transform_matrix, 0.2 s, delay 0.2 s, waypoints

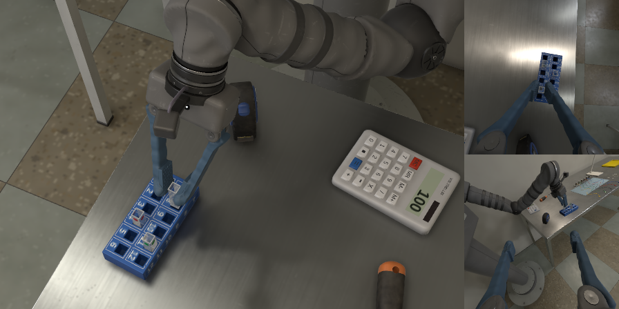R 370 -229 272, 22 84 -49, 96 -27 -3, 124. L 655 142 73, 42 9 -90, 19 -98 -1, 11. Camera 949 491 934, -38 -33 -87, -64 77 -1
right matrix: 0.158 0.963 0.220 0.370 0.464 -0.269 0.844 -0.229 0.871 -0.032 -0.489 0.272; gripper: 0.124
left matrix: 0.886 0.189 0.423 0.655 0.168 -0.982 0.087 0.142 0.432 -0.006 -0.902 0.073; gripper: 0.011

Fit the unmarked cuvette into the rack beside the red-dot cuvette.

right matrix: 0.158 0.963 0.220 0.370 0.464 -0.269 0.844 -0.229 0.872 -0.031 -0.489 0.272
left matrix: 0.885 0.196 0.422 0.655 0.172 -0.980 0.096 0.142 0.432 -0.013 -0.902 0.065; gripper: 0.000
